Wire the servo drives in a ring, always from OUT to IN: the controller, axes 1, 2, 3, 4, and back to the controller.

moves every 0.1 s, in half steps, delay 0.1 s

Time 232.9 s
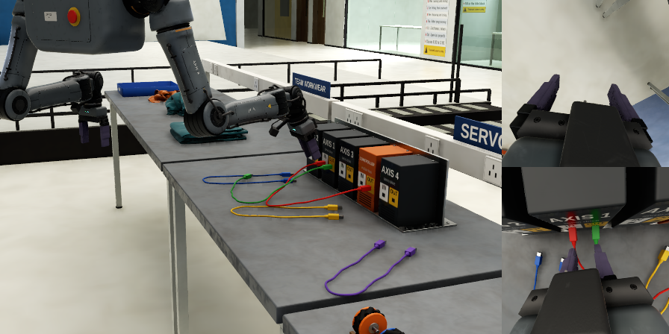C515 R547621733538591518543500410034e468574654 L362619775500600500582500442094e322570695

R410516544500474500500
R409518542499476502500
R409516542499476502500
R411516543500474500500
R411516543502474501500
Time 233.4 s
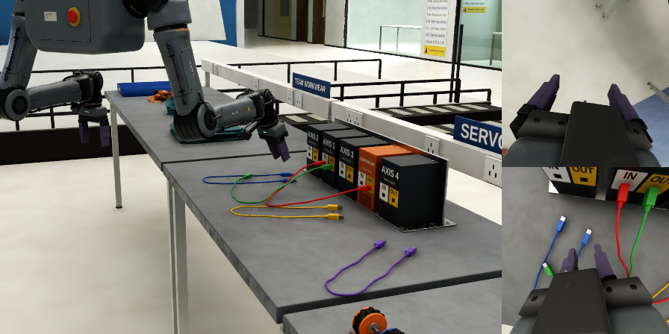C515 R519625746532591527565499424034e461576650 L362619775500600500582500442094e322570695

R411516543502474501500
R408518543500474500500
R416528539500476500500
R432546532500478500500
R453552522500482500500e506500506
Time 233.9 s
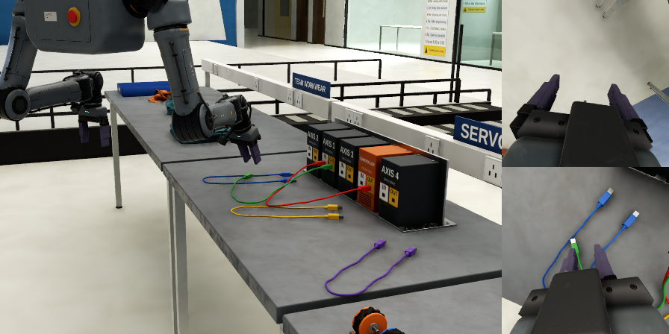C515 R498631756526591533580500440034e460576650 L362619775500600500582500442094e322570695

R476542511502488501500
R493526503
R498512499
R500502500
hold
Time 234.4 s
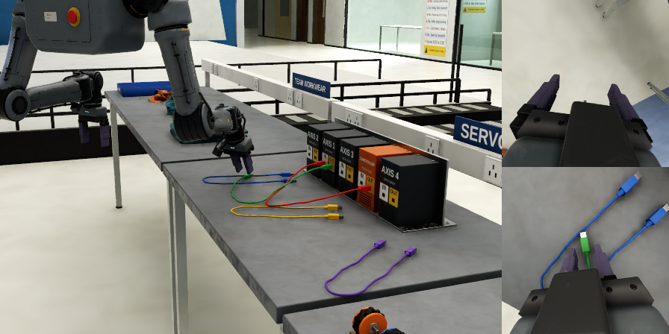C515 R493639758523591536584500446034e460576651 L362619775500600500582500442094e322570695

hold
hold
R503512507500500500491
R507524512
R507526512
R506522509
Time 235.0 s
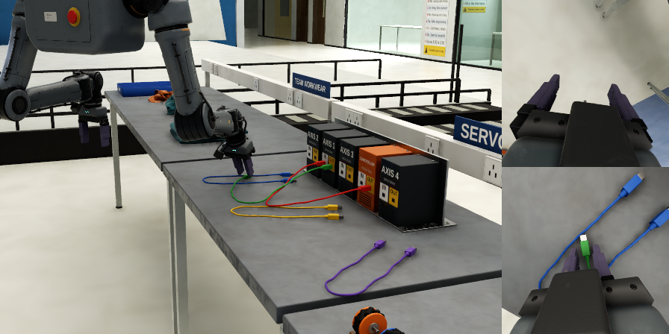C515 R495643760523591536584500446025e461576654 L362619775500600500582500442094e322570695

R504512505498498499500
hold
R501500498500500500500
R499502497500500500475
hold
